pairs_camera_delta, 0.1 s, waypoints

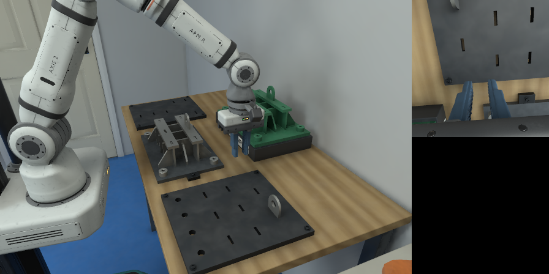R 93 38 782, 3 88 48, -94 19 -29, 20. Base. Camera 527, -3 -88 -48

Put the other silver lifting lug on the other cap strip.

position x=+21 y=+20 z=-25 rotation rx=-0.2 ry=-0.1 rz=-0.4 | base forward=+0 left=+0 turn_left=+0.0
